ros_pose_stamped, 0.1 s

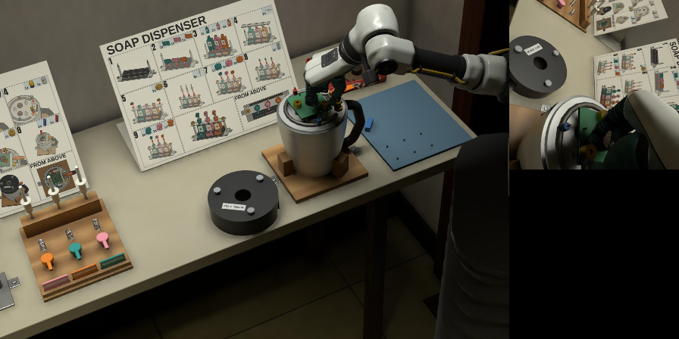R 414 -344 1004, 2 -17 -99, 99 17 -1, 6, tips 11 31 124, 16 61 126, 7 44 66, -9 40 58, -22 40 53. Base. Camera 202 1001 2150, 19 -69 -70, -98 -20 -7
pose: {position: {x: 0.4140, y: -0.3444, z: 1.0035}, orientation: {x: 0.642, y: 0.762, z: -0.057, w: 0.063}}
gripper: {position: 0.0061}
thumb: {thumb_x: 0.0106, thumb_y: 0.0314, thumb_z: 0.1241}
index: {index_x: 0.0155, index_y: 0.0612, index_z: 0.1257}
middle: {middle_x: 0.0069, middle_y: 0.0437, middle_z: 0.0657}
ring: {ring_x: -0.0093, ring_y: 0.0400, ring_z: 0.0579}
little: {little_x: -0.0216, little_y: 0.0403, little_z: 0.0526}
base: {forward: 0.0000, left: 0.0000, turn_left: 0.000}

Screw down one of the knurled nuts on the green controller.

pose: {position: {x: 0.4131, y: -0.3455, z: 1.0054}, orientation: {x: 0.504, y: 0.860, z: -0.045, w: 0.072}}
gripper: {position: 0.0091}
thumb: {thumb_x: 0.0123, thumb_y: 0.0296, thumb_z: 0.1239}
index: {index_x: 0.0155, index_y: 0.0635, index_z: 0.1252}
middle: {middle_x: 0.0068, middle_y: 0.0439, middle_z: 0.0666}
ring: {ring_x: -0.0094, ring_y: 0.0399, ring_z: 0.0582}
little: {little_x: -0.0214, little_y: 0.0402, little_z: 0.0531}
base: {forward: 0.0001, left: 0.0001, turn_left: 0.000}
